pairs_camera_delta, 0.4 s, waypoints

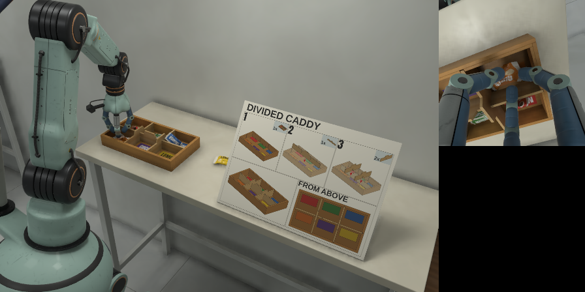R -346 -53 1426, -7 82 57, -16 -58 80, 23, tips 0 -20 147, 16 10 147, -17 10 147. Base. Camera 1647, 1 -83 -55

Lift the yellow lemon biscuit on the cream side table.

position x=+0 y=-6 z=-4 rotation rx=+0.3 ry=+0.1 rz=+0.4 grip=+21 thumb thumb_x=+0 thumb_y=-9 thumb_z=+0 index index_x=+10 index_y=+5 index_z=+0 middle middle_x=-9 middle_y=+5 middle_z=+0 | base forward=+0 left=+0 turn_left=+0.0
